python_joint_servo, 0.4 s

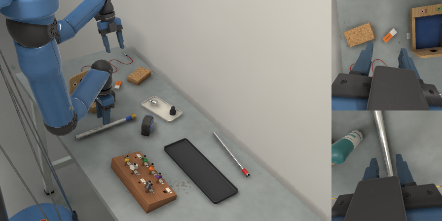R joints -45 7 88 0 -94 40, 365 66 862, 0 0 -100, 8 -100 0, 37. L joints 25 22 87 21 -111 -109, 538 347 988, 9 -32 -94, -99 1 -10, 54. Torso joints 789. Base. Camera -126 -1178 1945, 42 67 -61, 87 -49 6
right.servo_j([-0.780, 0.118, 1.531, 0.000, -1.643, 0.703])
right.gripper.move(0.037)
left.servo_j([0.435, 0.381, 1.521, 0.364, -1.934, -1.902])
left.gripper.move(0.054)
torso.move(0.789)
base.move(0.000, 0.000, 0.000)

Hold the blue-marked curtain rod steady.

right.servo_j([-0.827, 0.077, 1.434, 0.004, -1.513, 0.749])
right.gripper.move(0.000)
left.servo_j([0.435, 0.382, 1.518, 0.364, -1.933, -1.902])
